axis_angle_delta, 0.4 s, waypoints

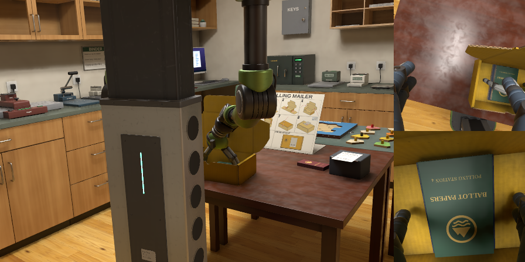R 387 27 31, 16 -1 -99, -9 -100 0, 126, tips 0 -79 143, 12 80 143, -12 81 143. L 417 219 252, 39 0 -92, 1 -100 0, 123, tips 0 71 145, 12 -70 147, -12 -69 147. Base. Camera -937 -557 501, 87 45 -21, 45 -89 -4

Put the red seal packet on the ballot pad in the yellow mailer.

right position: 0.0 0.0 1.2; rotation: 0.61 -0.79 0.00 0.1; thumb: 0.0 -0.4 -0.2; index: 0.0 0.3 -0.1; middle: 0.0 0.1 -0.1
left position: 0.0 0.0 0.0; thumb: 0.0 0.0 0.0; index: 0.0 0.0 0.0; middle: 0.0 0.0 0.0
base: 0.0 0.0 0.0
